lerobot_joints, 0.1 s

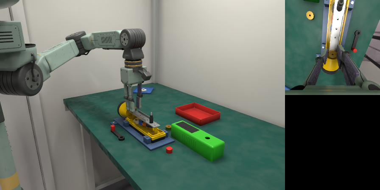R joints -27 102 77 125 73 93 1, 529 -229 88, 0 0 -100, -98 18 0, 27. Torso joints 600. Base. Camera -29 -739 376, 73 61 -31, 64 -77 -2
{"j1.pos": -27.4, "j2.pos": 102.3, "j3.pos": 77.3, "j4.pos": 124.7, "j5.pos": 72.7, "j6.pos": 93.1, "j7.pos": 1.3, "grip.pos": 23, "t1.pos": 599.9, "forward.pos": 0.0, "left.pos": 0.0, "turn_left.pos": 0.0}

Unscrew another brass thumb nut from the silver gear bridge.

{"j1.pos": -25.8, "j2.pos": 102.6, "j3.pos": 77.7, "j4.pos": 123.8, "j5.pos": 72.7, "j6.pos": 92.9, "j7.pos": 0.7, "grip.pos": 22, "t1.pos": 599.9, "forward.pos": -0.1, "left.pos": 0.0, "turn_left.pos": 0.0}
